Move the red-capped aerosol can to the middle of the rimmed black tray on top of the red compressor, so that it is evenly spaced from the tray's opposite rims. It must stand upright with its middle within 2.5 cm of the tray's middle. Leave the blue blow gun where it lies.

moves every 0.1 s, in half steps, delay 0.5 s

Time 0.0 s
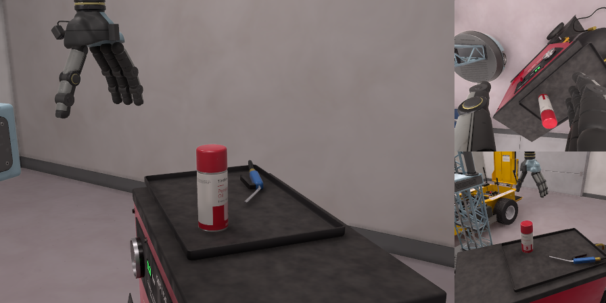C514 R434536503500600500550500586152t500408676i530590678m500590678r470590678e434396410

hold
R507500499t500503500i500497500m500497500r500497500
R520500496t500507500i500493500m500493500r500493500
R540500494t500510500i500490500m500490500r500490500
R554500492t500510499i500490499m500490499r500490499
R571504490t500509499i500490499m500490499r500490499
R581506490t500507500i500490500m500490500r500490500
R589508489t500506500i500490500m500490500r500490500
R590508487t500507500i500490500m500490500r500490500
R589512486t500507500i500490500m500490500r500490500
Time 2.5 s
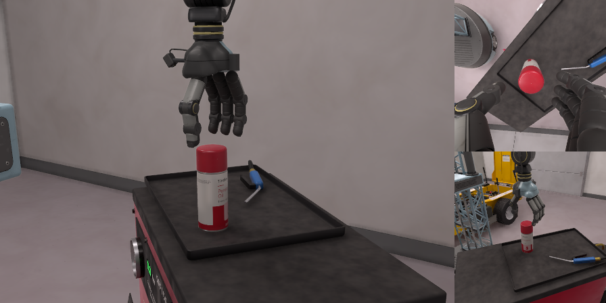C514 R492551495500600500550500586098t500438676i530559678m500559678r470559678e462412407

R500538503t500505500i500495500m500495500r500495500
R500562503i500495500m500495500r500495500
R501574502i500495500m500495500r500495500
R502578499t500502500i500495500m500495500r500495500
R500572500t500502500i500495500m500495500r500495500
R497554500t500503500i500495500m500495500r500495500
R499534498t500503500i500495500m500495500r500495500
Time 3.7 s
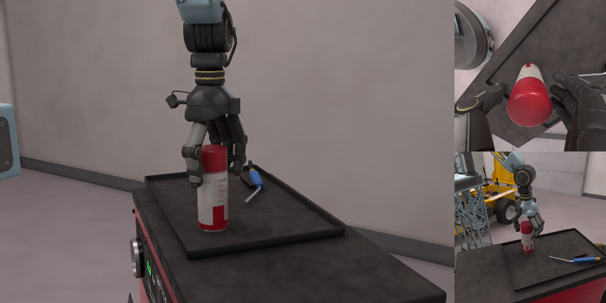C514 R492574496500600500550500586082t500444676i530549678m500549678r470549678e467425416

Rt500505500i500495500m500495500r500495500
Rt500505500i500495500m500501500r500495500
Rt500505500i500495500m500502500r500495500
R500500500t500505500i500495500r500495500
Rt500500499i500495500r500495500
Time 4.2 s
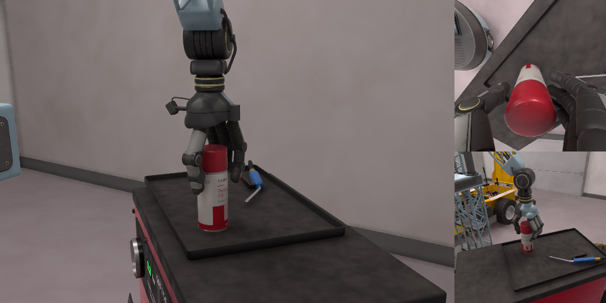C514 R492575496500600500550500586070t500449676i530542678m500542678r470542678e467425416

Ri500495500r500495500
Rt500498500i500495500r500495500
Ri500495500r500495500
Ri500495500r500495500
Ri500495500r500495500
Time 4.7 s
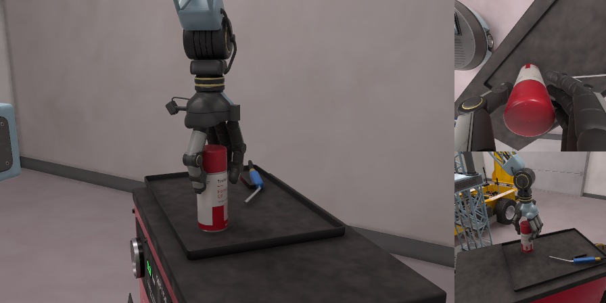C514 R492575496500600500550500586063t500455676i530535678m500542678r470535678e467425416

Ri500495500r500495500
Ri500495500r500499500
Rt500506499i500498499m500497500r500498499
Rt500515497i500495498m500493499r500494498
Rt500523495i500491497m500489498r500490497
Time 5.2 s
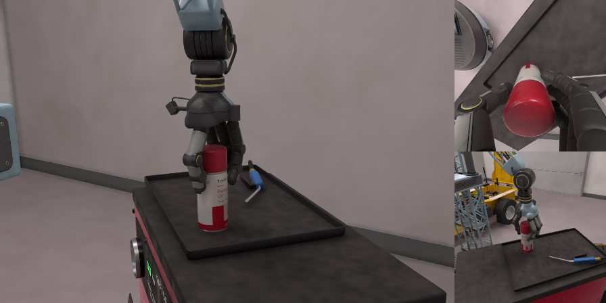C514 R492575496500600500550500586065t500453676i530528678m500542678r470528678e467425416

Rt500523495i500489496m500490498r500489496
Rt500523495i500487496m500489498r500487496
R498496501i500486496
R500484506
R502470511i500487496
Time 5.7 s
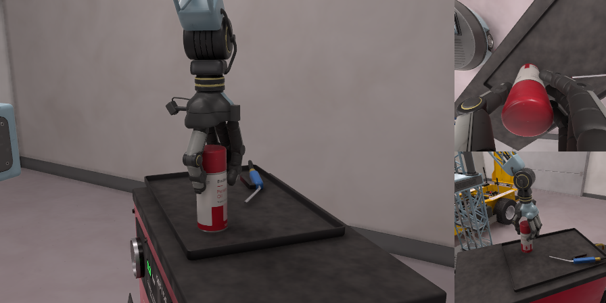C514 R492575496500600500550499586060t500455676i530525678m500539678r470525678e467425416

R508460530
R512456553
R518466578
R520478592
R521494596
R521504593
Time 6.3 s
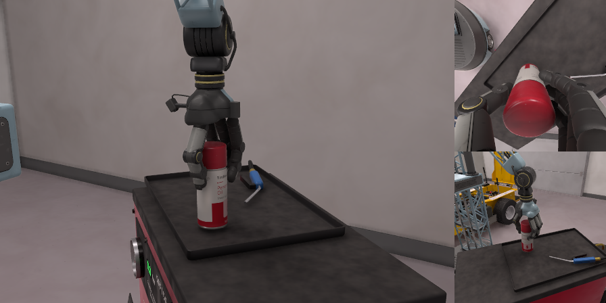C514 R492573497500600500550500587059t500456675i530525678m500538678r470525678e466424416

R518514578
R513522560
R509526537
R503522519
R501512504
